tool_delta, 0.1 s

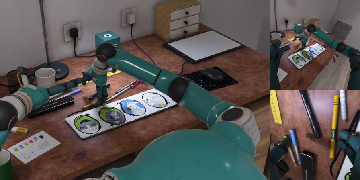R -154 935 1488, -27 91 32, 58 42 -70, 92, tips 0 -55 145, 12 54 147, -12 54 147. L -211 635 1060, 37 16 92, 91 -25 -32, 126, tips 0 75 145, 12 -74 147, -12 -74 147. Camera 974, 1 53 85, 100 -2 0

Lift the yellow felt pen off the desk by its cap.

R500506497500500500501t500500501i500500500m500500500
